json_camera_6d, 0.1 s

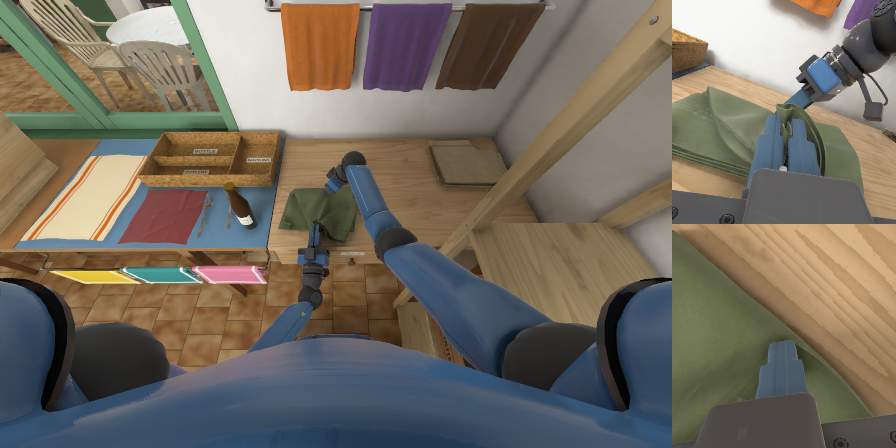R -25 -138 929, -37 24 90, 59 -69 43, 0. L -68 18 780, 4 -93 37, 97 -4 -22, 7. Base. Head 0 58. Camera 1539, 0 -53 -85
{"right": {"position": [-0.025, -0.138, 0.929], "rotation": [-0.721, -0.684, -0.111, 0.586, -0.688, 0.429], "gripper": 0.000}, "left": {"position": [-0.068, 0.018, 0.780], "rotation": [-0.220, -0.374, -0.901, 0.975, -0.042, -0.220], "gripper": 0.007}, "base": [0.000, 0.000, 0.000], "head": [-0.001, 1.012]}

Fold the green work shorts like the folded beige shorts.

{"right": {"position": [-0.025, -0.136, 0.931], "rotation": [-0.722, -0.684, -0.107, 0.587, -0.686, 0.430], "gripper": 0.000}, "left": {"position": [-0.068, 0.018, 0.780], "rotation": [-0.220, -0.382, -0.898, 0.975, -0.044, -0.220], "gripper": 0.045}, "base": [0.000, 0.000, 0.000], "head": [-0.001, 1.012]}
